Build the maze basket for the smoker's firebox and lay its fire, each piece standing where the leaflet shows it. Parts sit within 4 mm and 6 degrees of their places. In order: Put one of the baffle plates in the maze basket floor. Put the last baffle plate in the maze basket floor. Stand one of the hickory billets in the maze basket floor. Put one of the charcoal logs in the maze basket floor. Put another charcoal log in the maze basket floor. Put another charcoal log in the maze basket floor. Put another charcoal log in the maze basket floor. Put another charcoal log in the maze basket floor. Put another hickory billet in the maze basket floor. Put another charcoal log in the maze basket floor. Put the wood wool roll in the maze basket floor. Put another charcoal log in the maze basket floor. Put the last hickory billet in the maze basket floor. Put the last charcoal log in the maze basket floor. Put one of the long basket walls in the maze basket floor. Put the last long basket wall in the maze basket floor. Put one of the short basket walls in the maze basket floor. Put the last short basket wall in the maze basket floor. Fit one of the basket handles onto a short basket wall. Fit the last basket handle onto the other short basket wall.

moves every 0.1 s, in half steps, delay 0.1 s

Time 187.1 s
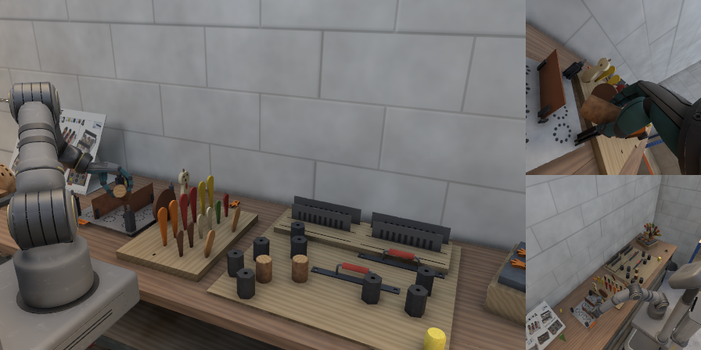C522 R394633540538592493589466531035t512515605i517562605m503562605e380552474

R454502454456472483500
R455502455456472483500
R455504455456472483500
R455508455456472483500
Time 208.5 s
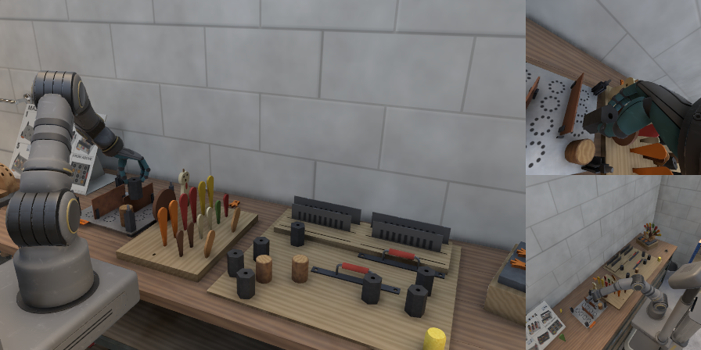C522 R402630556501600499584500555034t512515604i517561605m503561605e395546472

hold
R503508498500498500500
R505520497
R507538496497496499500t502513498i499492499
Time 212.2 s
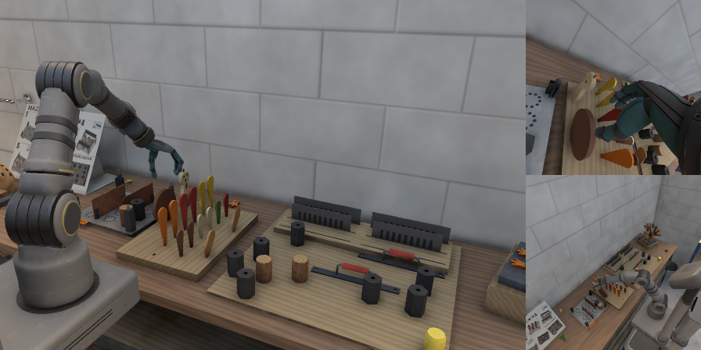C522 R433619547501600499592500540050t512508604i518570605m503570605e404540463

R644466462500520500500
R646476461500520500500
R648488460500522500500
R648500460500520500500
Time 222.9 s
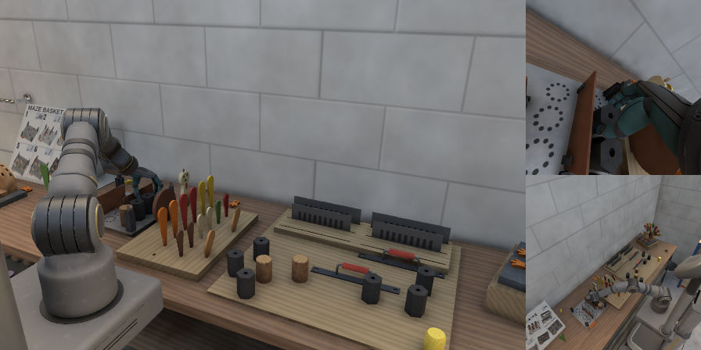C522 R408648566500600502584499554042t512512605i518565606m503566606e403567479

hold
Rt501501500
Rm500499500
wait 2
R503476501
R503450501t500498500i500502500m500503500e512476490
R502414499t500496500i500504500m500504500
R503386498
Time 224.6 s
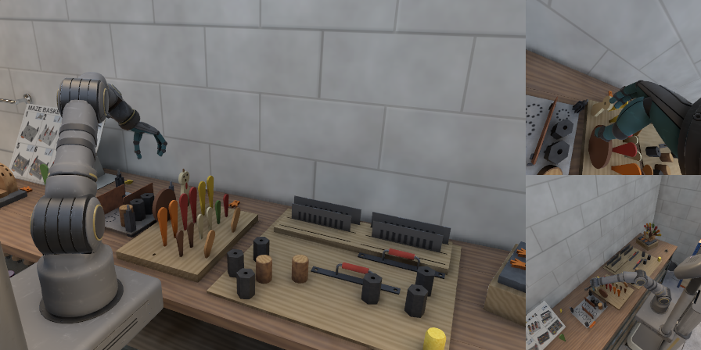C522 R418609559500600502584499555050t513508605i518571606m503570606e411545464

R632496406
R634498405
R635500407
R635500407
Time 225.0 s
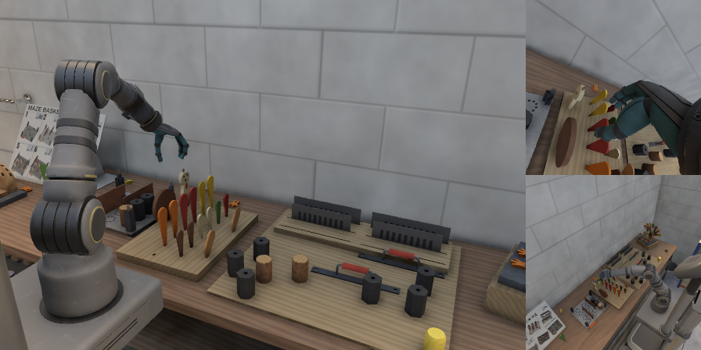C522 R438608545500600502584499555050t513508605i518571606m503570606e417536451

R633500408
R633500408
R633500408499502498500
R633500408
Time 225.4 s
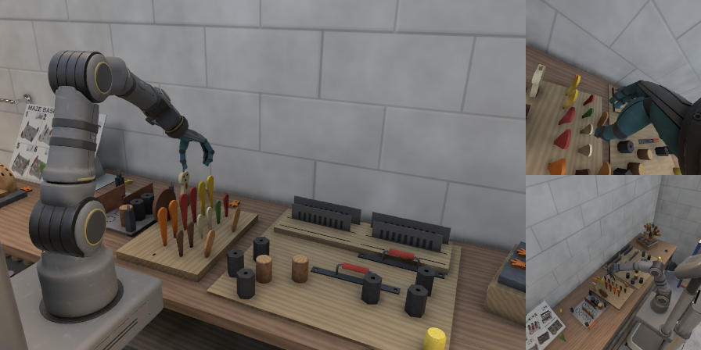C522 R455608533499600502584499555050t513508605i518571606m503570606e419533444

R633500408
R633500408498502501500
R635500407
R633500408
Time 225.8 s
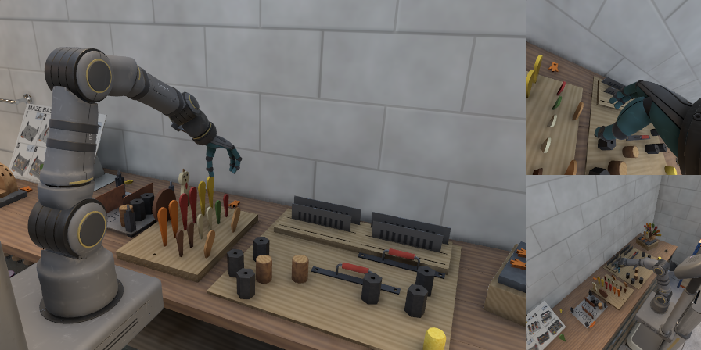C522 R475608519500600502584499554050t513508605i518571606m503570606e422531437

R633500408
R633500408
R633500408
R635500407
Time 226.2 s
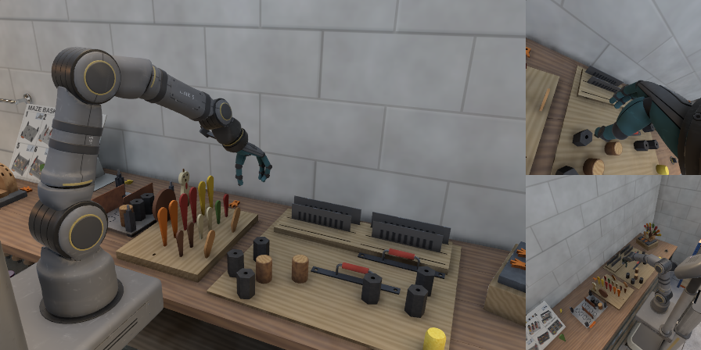C522 R498608503499600501585500553050t513508605i518571606m503570606e427532435

R635500407499500498500
R635500407
R633500408
R633500408
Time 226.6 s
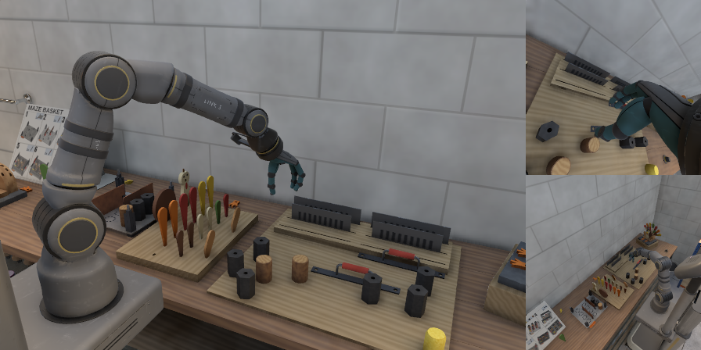C522 R515608491499600501585500553050t513508605i518571606m503570606e434533434

R632500406
R632500406e585542474
R632502406
R631508407
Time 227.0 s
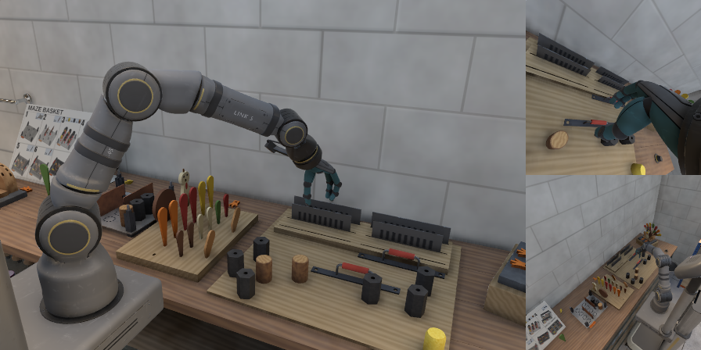C522 R535608477499600501584500553050t513508605i518571606m503570606e446538433

R630520410
R623538414501502497500
R599572432
R569606451
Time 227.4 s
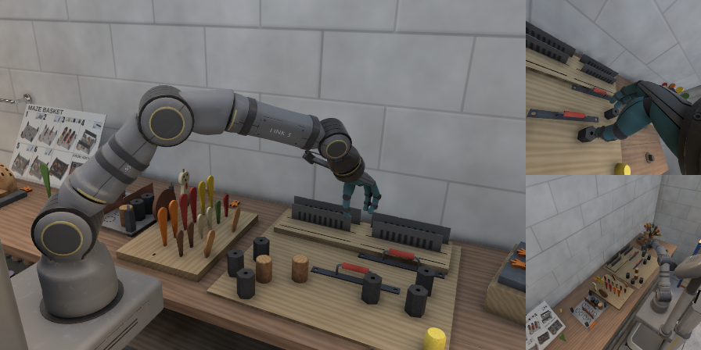C522 R555611463499600501584501553050t513508605i518571606m503570606e460549428

R538628474
R517632489
R505618497
R500598500
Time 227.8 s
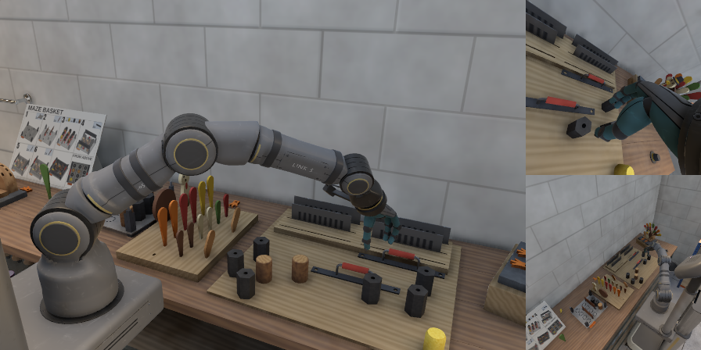C522 R564630457500600501585500553050t513508605i518571606m503570606e470561426

R498564501
R498536501
hold
hold
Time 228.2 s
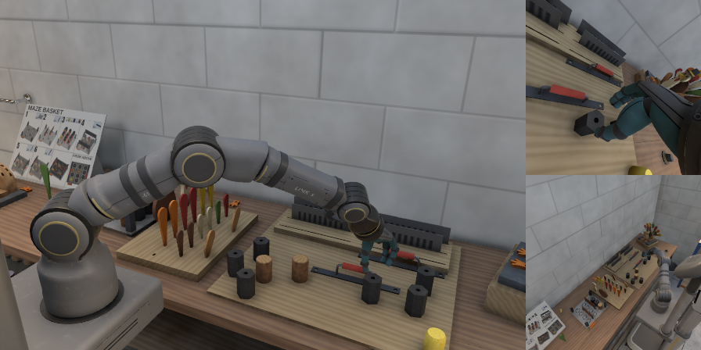C522 R564640457500600501585499553050t513508605i518571606m503570606e472564426

R501500502498500501500
hold
hold
hold
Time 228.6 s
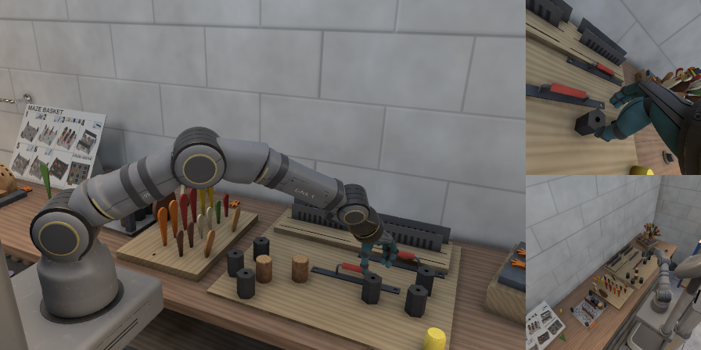C522 R564641457500600500585500553050t513508605i518571606m503570606e472565426

R497510502499500498500
R494524502
R494536502
R496542500t500503500i500498500m500497500
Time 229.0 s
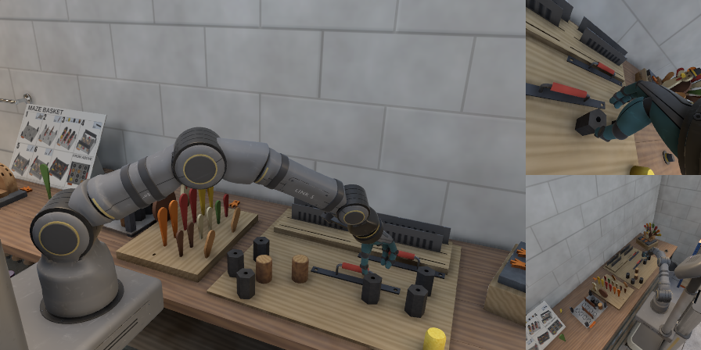C522 R564642457500600500585500553050t513508605i518571606m503570606e472565426

R498538501t500505500i500496500m500495500
R498530501i500496500m500495500
R501518502t500505500i500495500m500494500
Rt500504500i500495500m500494500
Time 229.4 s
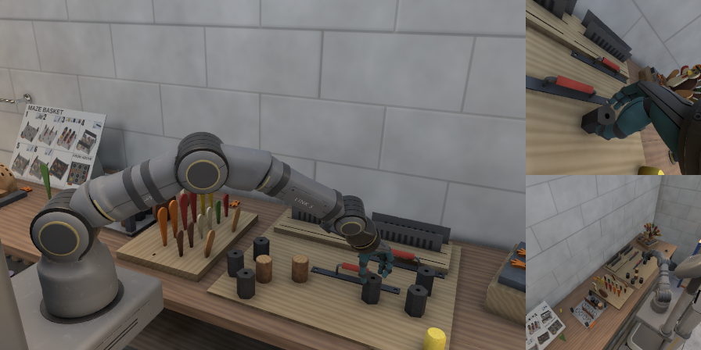C522 R563648457500600500585500553042t513512605i518567606m503566606e473567426

Rt500504500i500495500m500494500
Rt500499500i500494500m500497500
Ri500494500m500500499
Rt500502499i500498499m500498499
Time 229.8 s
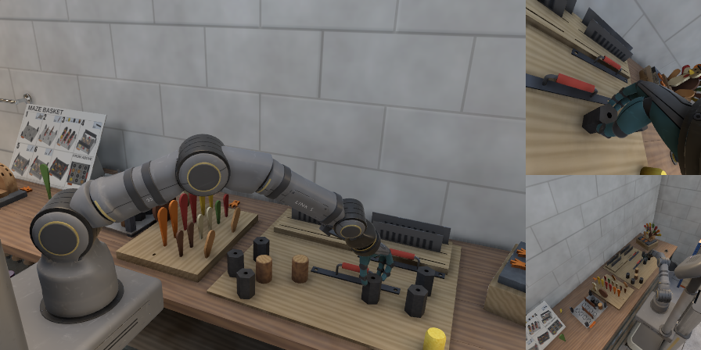C522 R563649457500600500585500553036t513513605i518561606m503561606e474568426

Rt500509499i500497499m500497499
Rt501514498i500495498m500495499
R498502501t501515498i499492499
R497502502t501513498m500495499
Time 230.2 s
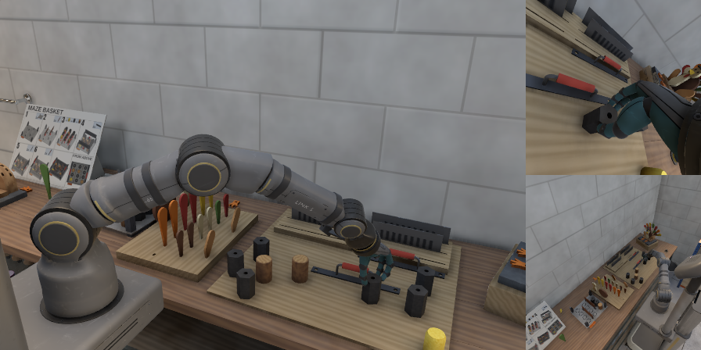C522 R563649457500600500585500553034t513514604i518561605m503561605e474568426

Rm500494499
Ri500492498
hold
hold
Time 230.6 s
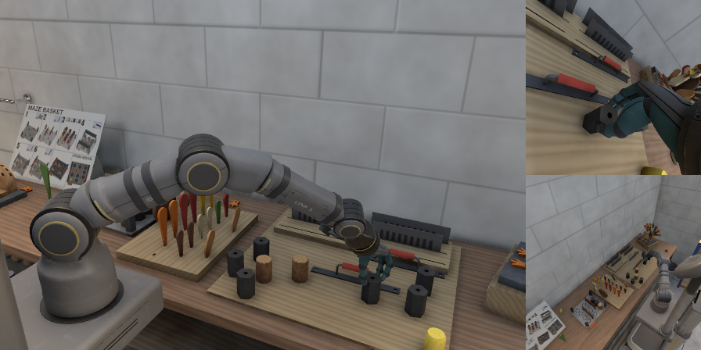C522 R563649457500600500585500553034t513515605i517561605m503561605e474568426

R498478501
R498452501
R498414501
R498384501500498500500
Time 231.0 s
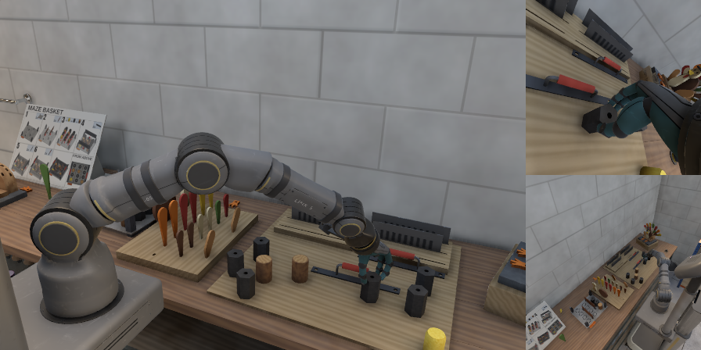C522 R563647458500600500585500553034t513514605i518560605m503560606e473566426

R498362501500492500500
R498348501500488500500
R498340501500484500500
R495340503500482500500
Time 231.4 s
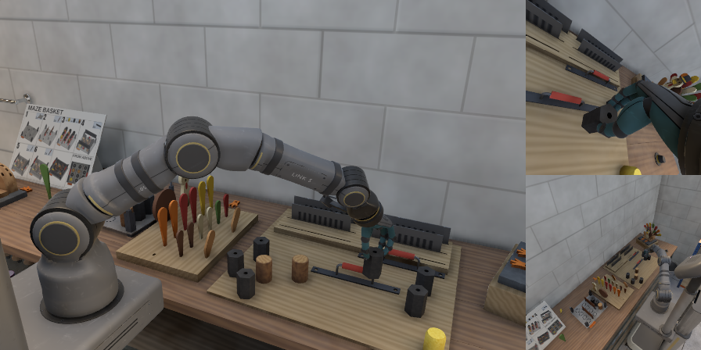C522 R563628458500600500583500555034t513514605i518560605m503560606e469559426

R476350518500480500500
R452366536500480500500
R423400561500480500500
R399434579500480500500
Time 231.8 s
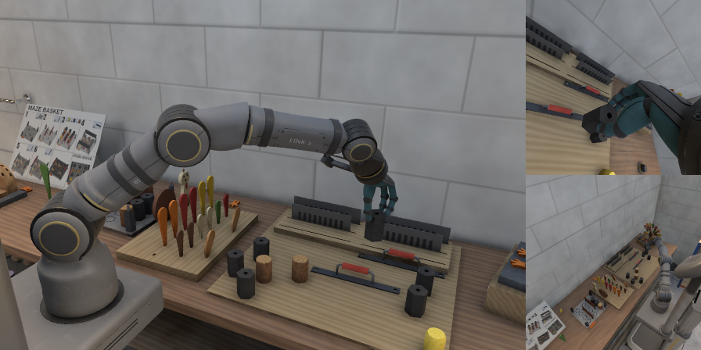C522 R561605459501600500578499563034t513514605i518560605m503560606e465553426

R383466591498480501500
R375484598498480501500
R372494601498480501500
R372500601500480500500
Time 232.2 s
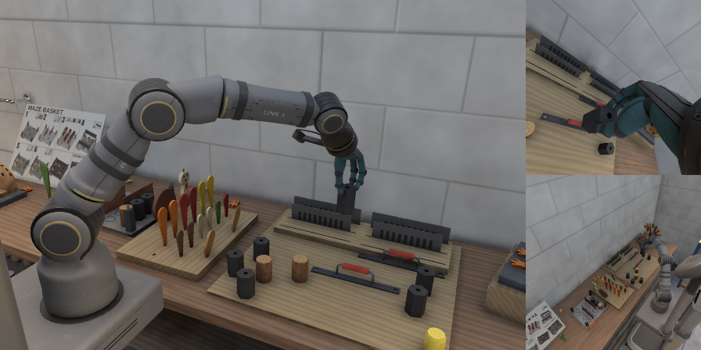C522 R542597474501600500570499572034t513514605i518560605m503560606e451540428

R372500601500480500500t499513498m501494498
R371500599500480500500
R372500601498480501500
R372500601499480503500
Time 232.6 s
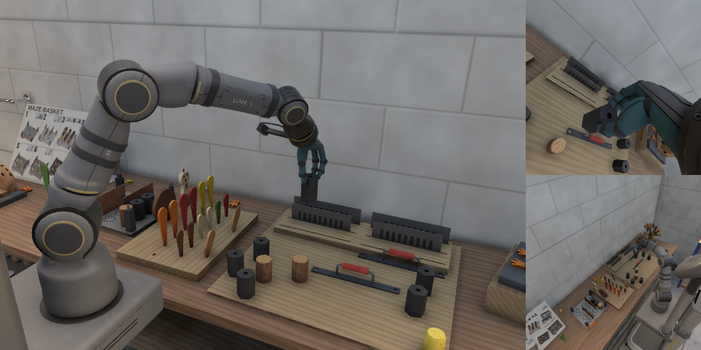C522 R523597489502600500562499578034t512514605i518560605m504560605e440535430

R372500601499480503500
R372500601501480502500
R372500601500480500500
R374500600500480500500
